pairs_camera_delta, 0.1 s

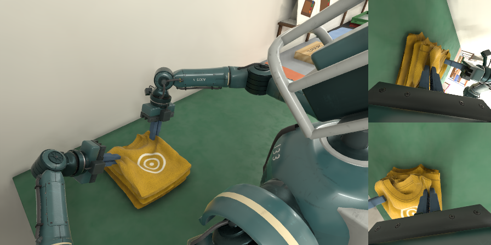R -105 46 865, -20 89 41, 66 -18 73, 4. L -213 113 766, 51 5 86, 34 -93 -15, 5. Base. Camera 638, -1 -79 -62

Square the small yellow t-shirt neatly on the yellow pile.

R: position x=+0 y=-6 z=-3 rotation rx=-3.0 ry=-0.8 rz=+3.5 grip=+1 | L: position x=-1 y=-2 z=-2 rotation rx=+0.0 ry=+0.0 rz=-0.1 grip=-1 | base forward=+0 left=+0 turn_left=+0.0
